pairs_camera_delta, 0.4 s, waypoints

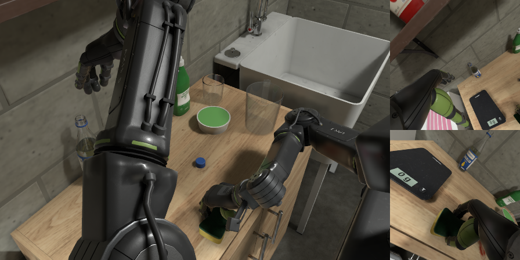R 56 234 903, 0 74 68, -82 -39 42, 41, tips 15 14 125, 24 70 126, 7 69 126, -10 41 64, -21 39 58. L -113 -60 569, 0 75 67, 82 38 -43, 96, tips 15 12 123, 21 -106 124, 4 -106 125, -13 -107 122, -28 -104 102. Camera 1598, 0 -74 -67

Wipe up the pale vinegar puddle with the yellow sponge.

R: position x=+3 y=+3 z=+0 rotation rx=-0.1 ry=+0.2 rz=-0.4 grip=-15 thumb thumb_x=+0 thumb_y=+6 thumb_z=+0 index index_x=-1 index_y=-5 index_z=+0 middle middle_x=+0 middle_y=-4 middle_z=-1 ring ring_x=+0 ring_y=+0 ring_z=+0 little little_x=+0 little_y=+0 little_z=+0 | L: position x=+0 y=+0 z=+0
